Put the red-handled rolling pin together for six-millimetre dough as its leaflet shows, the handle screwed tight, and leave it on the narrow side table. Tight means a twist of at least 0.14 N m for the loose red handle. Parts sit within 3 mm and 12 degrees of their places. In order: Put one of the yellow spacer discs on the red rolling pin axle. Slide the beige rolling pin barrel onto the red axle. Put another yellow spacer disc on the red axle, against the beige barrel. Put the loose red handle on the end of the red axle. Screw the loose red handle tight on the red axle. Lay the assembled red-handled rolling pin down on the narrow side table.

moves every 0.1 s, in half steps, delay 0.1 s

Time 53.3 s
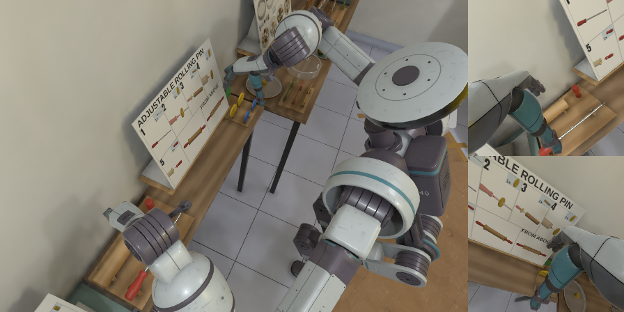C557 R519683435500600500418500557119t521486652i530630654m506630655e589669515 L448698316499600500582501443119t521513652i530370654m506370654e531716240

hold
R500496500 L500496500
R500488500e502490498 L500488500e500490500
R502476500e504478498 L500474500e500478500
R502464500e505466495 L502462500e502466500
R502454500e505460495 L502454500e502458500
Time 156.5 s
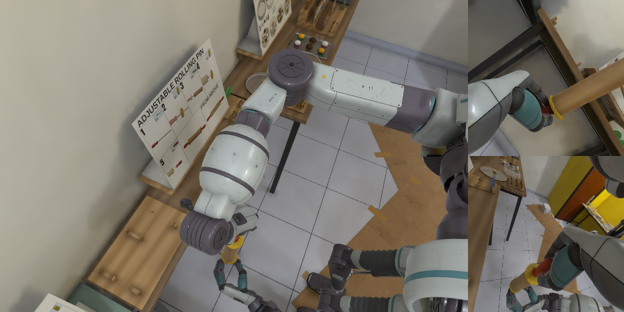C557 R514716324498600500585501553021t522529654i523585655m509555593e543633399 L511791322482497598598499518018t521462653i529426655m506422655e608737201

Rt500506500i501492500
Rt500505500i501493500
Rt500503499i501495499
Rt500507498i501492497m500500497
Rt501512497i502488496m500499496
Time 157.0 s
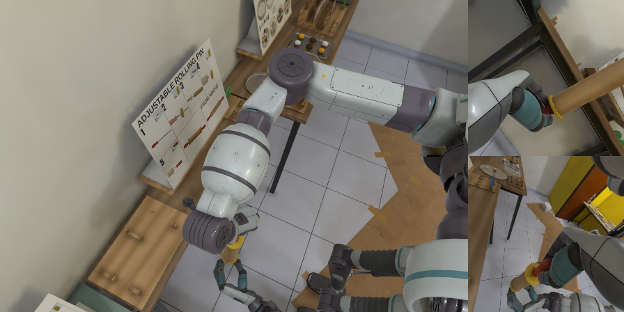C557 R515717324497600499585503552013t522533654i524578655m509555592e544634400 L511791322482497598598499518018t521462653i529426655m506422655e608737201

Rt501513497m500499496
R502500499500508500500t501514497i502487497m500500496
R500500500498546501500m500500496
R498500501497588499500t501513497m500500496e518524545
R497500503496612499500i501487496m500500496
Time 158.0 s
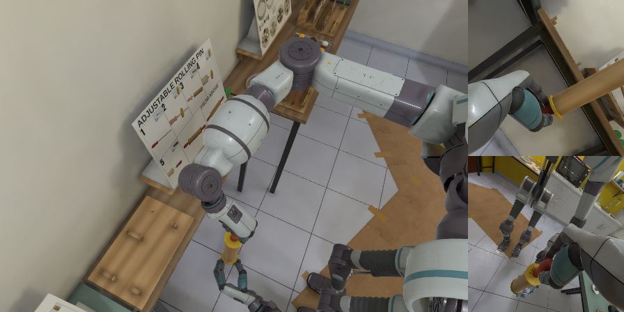C557 R514717324497600501578503437012t520534653i523577655m509554581e555640421 L512791322482497598598499518018t521462653i529426655m506422655e608737201

R498498505494610500500e569476588
R501500504492602501500
R501496502492586503500e549448555
R503498501494568502500
R500498500496558501500
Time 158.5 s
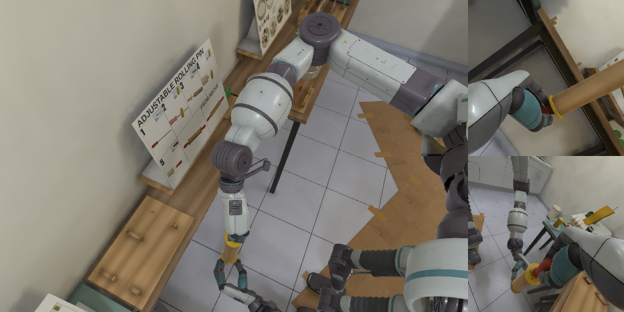C557 R514717325498600501501501400012t521534653i523577655m509555579e569632440 L512791322482497598598499518018t521462653i529426655m506422655e608737201

R500500500496554501500e512430504
R500500500496552501500
R503498501496550501500e508450499
R504498501498548501500
R503500501498546501500
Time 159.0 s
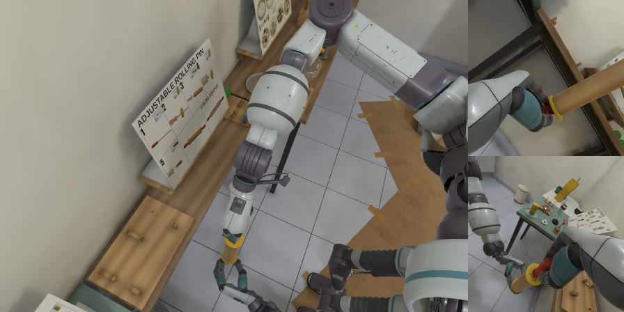C557 R514717325498600500455499411012t521534653i523577655m509555579e572616441 L511791322482497598598499518018t520462653i529426655m506422655e608737201

R500498500498546501500
R500500500498550501500t504513497
R501500502498562501500
R501500502499574503500e494572500
R498498501499584503500
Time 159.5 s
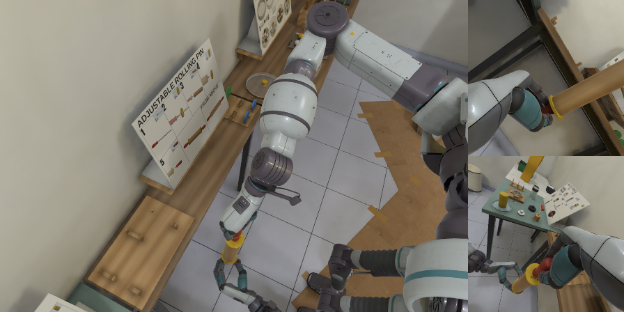C557 R514717325499600499419498441012t521534653i523577655m509555579e574626445 L511791322482497598598499518018t520462653i529426655m506422655e608737201

R497498499499596503500e460562459
R499500498498606501500
R501500497500612500500e429554412
R502502499501616497500e424554397
R499498498502616499500
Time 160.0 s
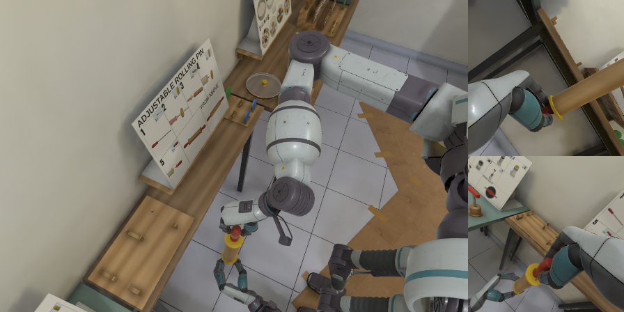C557 R514717325498600497407499537012t522534653i523577655m509555579e561646429 L511791322482497598598499518018t521462653i529426655m506422655e608737201

R501500497502602499500e445562403
R503500497504562499500
hold
hold
hold
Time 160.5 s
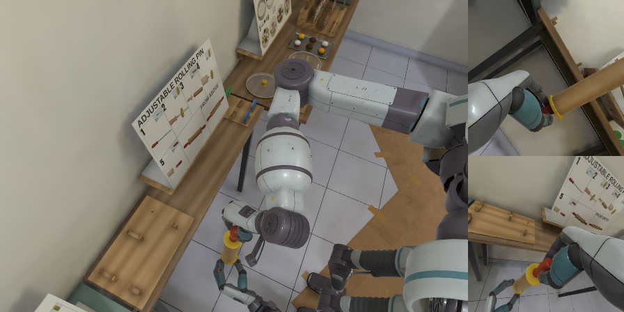C557 R514717325497600499435499576012t522534653i523577655m509555579e554654417 L511791322482497598598499518018t521462653i529426655m506422655e608737201

hold
R500500500
Rt502509498i501492498
Rt500502500i500498500e497484499
R500498500500498500500t500499500i500501500
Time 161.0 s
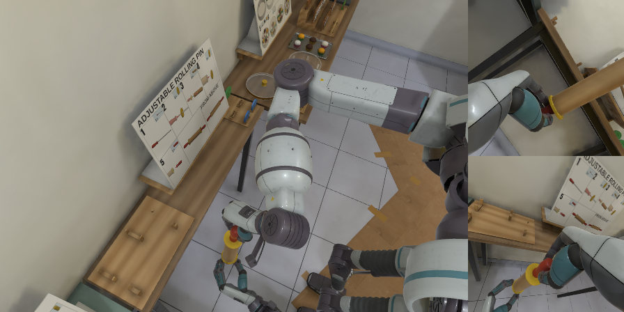C557 R514717325497600499435499576013t522534653i523578655m509555579e553654416 L511791322482497598598499518018t521462653i529426655m506422655e608737201

R500498500500496500500e498482501
R502500499501492497500t500499500e499486504
R500498500502480499500i500501500
R500498500502460499500t500497500i499504500
R501500502500430500500t501493499i499510499m500501504e532454561
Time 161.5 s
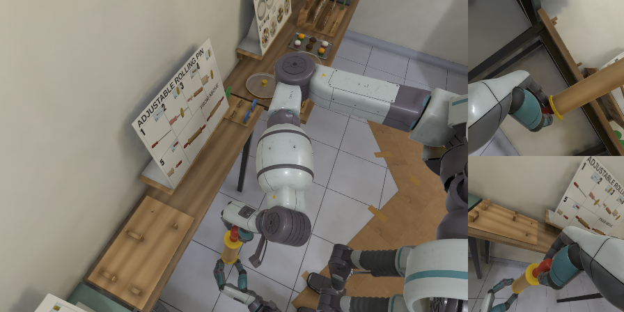C557 R514717325498600500427498568016t521531654i523580656m509555579e553650417 L511791322482497598598499518018t521462653i529426655m506422655e608737201

R501498502500404500500t500494499i499508499m500499505
R503496503500390500500t500498500i500504500m500500507e568444597
R503496503500388500500t500502500m500500508e573448595
R501498502498390501500t500503500i500499500m500500507e571448583
R500500500498394501500m500500503
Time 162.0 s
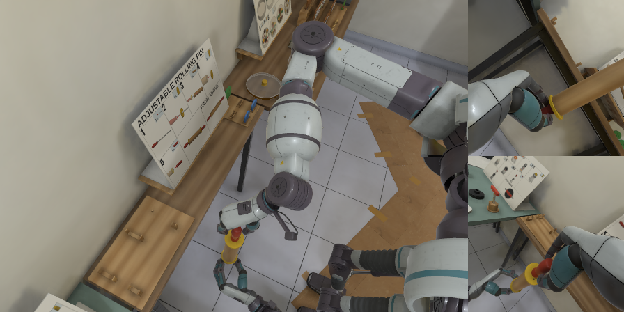C557 R514717325499600502402499478024t522528653i523588655m509555590e568634439 L512791322482497598598499518018t521462653i529426655m506422655e608737201

R500496500498408501500m500500502e541442539
R500498500497422499500m500500502
R500498500497430497500
R498498501497440497500e497422484
R498496501497450499500
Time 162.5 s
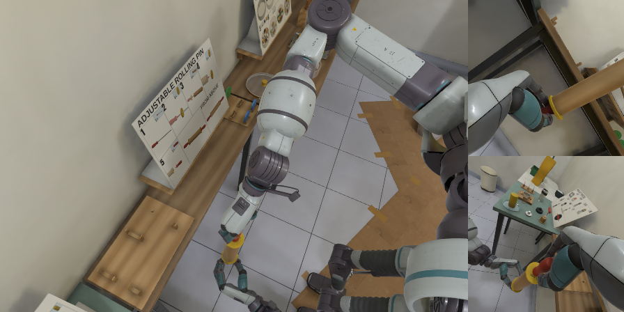C557 R514717325498600502436500423023t522528653i522587655m509555592e572621443 L511791322482497598598499518018t521462653i529426655m506422655e608737201

R497498499497456499500
R497498499497458499500e490480482
R498500501499458498500e492514494
R500500500500452500500
R502502499499444498500
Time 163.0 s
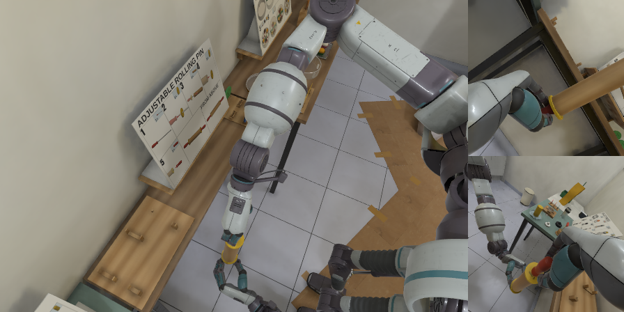C557 R514717325498600500475500403023t522528653i522587655m509555592e570616440 L512791322482497598598499518018t521462653i529426655m506422655e608737201

R500496500500440500500e491588503
R500498500502434499500
R499498496502418499500e464562464
R501502496504404499500
R499500496504394499500e436534420
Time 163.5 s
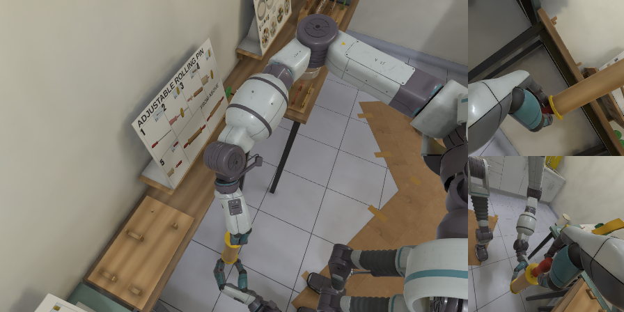C557 R514716325497600499532500405022t522528653i522587655m509555592e567632438 L512791322482497598598499518018t521462653i529426655m506422655e608737201

R501500497504390499500
R501498496506388500500e434502400
R503500497506388500500e437490397
R501498497507388502500e444480399
R501500497507388502500e453480408
